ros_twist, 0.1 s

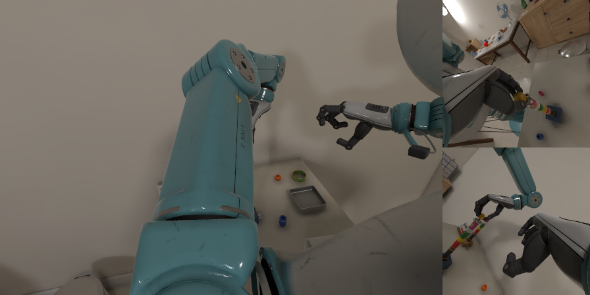R 488 -77 332, 44 43 -79, 56 56 62, 30, tips 16 16 107, 16 78 108, 6 43 74. L 523 130 291, 0 0 -100, 76 -65 0, 17, tips 16 -31 124, 23 -63 125, 6 -63 125. Base. Camera 23 213 635, 84 -3 -55, -9 -99 -9

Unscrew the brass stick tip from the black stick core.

right_twist: {linear: {x: 0.000, y: 0.000, z: 0.000}, angular: {x: 0.00, y: 0.00, z: 0.00}}
right_gripper: {position: 0.030}
right_thumb: {thumb_x: 0.000, thumb_y: 0.000, thumb_z: 0.000}
right_index: {index_x: 0.000, index_y: 0.000, index_z: 0.000}
right_middle: {middle_x: 0.000, middle_y: 0.000, middle_z: 0.000}
left_twist: {linear: {x: 0.002, y: -0.001, z: 0.004}, angular: {x: 0.00, y: 0.00, z: 0.00}}
left_gripper: {position: 0.002}
left_thumb: {thumb_x: -0.007, thumb_y: 0.034, thumb_z: 0.010}
left_index: {index_x: 0.005, index_y: -0.019, index_z: 0.006}
left_middle: {middle_x: 0.003, middle_y: -0.012, middle_z: 0.008}
cmd_vel: {linear: {x: 0.000, y: 0.000}, angular: {z: 0.00}}
